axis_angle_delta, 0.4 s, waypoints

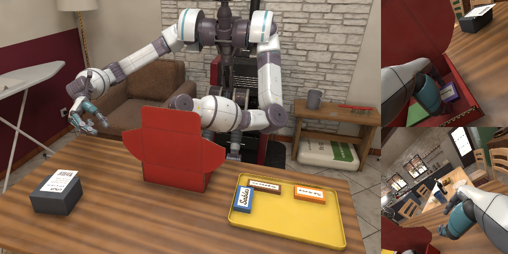R 864 -289 205, 19 89 -42, 98 -21 0, 19, tips 21 30 154, 23 86 155, 9 54 93. L 795 -62 26, -1 0 -100, -100 0 1, 30, tips 22 -19 153, 23 -84 155, 9 -55 79. Base. Camera 1627 307 699, -84 -27 -48, -30 95 -1

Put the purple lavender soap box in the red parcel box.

right position: 0.0 0.0 0.0; gripper: 2.0; thumb: 0.0 0.0 0.0; index: 0.0 0.1 0.0; middle: 0.0 0.0 0.0
left position: 0.0 0.0 0.3; rotation: 0.32 -0.89 -0.32 0.1; gripper: 3.1; thumb: 0.0 0.1 0.0; index: 0.0 -0.1 0.0; middle: 0.0 0.0 0.0
base: 0.0 0.0 0.0
